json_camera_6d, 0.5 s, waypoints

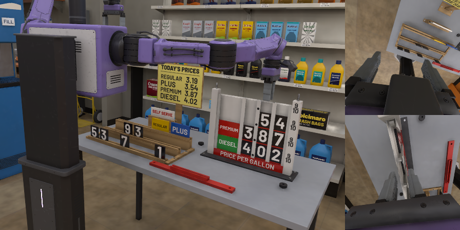R 396 -74 1266, -4 96 26, -57 19 -80, 26. L -312 -456 1625, -4 96 26, 91 15 -39, 94. Base. Camera 558, 4 -96 -26
{"right": {"position": [0.396, -0.074, 1.266], "rotation": [0.818, 0.180, -0.546, -0.574, 0.192, -0.796], "gripper": 0.026}, "left": {"position": [-0.312, -0.456, 1.625], "rotation": [0.418, -0.219, 0.882, 0.908, 0.145, -0.394], "gripper": 0.094}, "base": [0.000, 0.000, 0.000]}

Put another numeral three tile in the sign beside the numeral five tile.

{"right": {"position": [0.395, -0.095, 1.260], "rotation": [0.818, 0.180, -0.546, -0.574, 0.192, -0.796], "gripper": 0.026}, "left": {"position": [-0.312, -0.456, 1.625], "rotation": [0.418, -0.220, 0.882, 0.908, 0.145, -0.394], "gripper": 0.094}, "base": [0.000, 0.000, 0.000]}
